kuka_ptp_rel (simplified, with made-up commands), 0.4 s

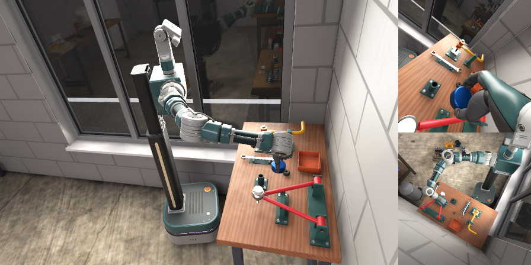R joints -61 110 45 64 144 -77 -92, 504 -463 174, -1 0 -100, 31 95 -1, 51, tips 15 12 125, 24 78 126, 6 78 125, -10 43 56, -22 42 51. Torso joints 681. Base. Camera 287 -1335 1010, -8 81 -58, 99 0 -14

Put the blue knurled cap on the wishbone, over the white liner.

PTP_REL {A1 -2.87, A2 2.71, A3 0.76, A4 -5.80, A5 0.35, A6 -11.33, A7 -15.12}
GRIP(35.4)
